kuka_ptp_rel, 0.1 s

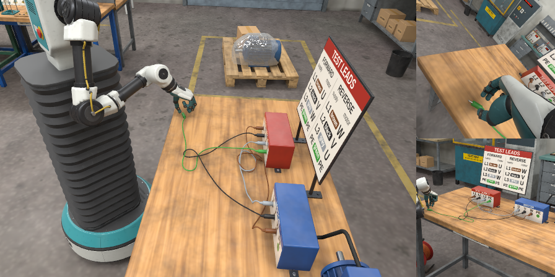R joints -23 18 128 -3 -72 34, 322 -320 39, 0 0 -100, 93 -38 0, 26, tips 15 27 125, 23 68 126, 6 67 126, -10 41 66, -22 39 59. Torso joints 441. Base. Camera -364 -1278 780, 52 60 -61, 77 -64 2

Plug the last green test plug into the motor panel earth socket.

PTP_REL {A1 0.03, A2 -0.54, A3 -0.93, A4 -0.34, A5 0.93, A6 -0.26}
GRIP(26.1)
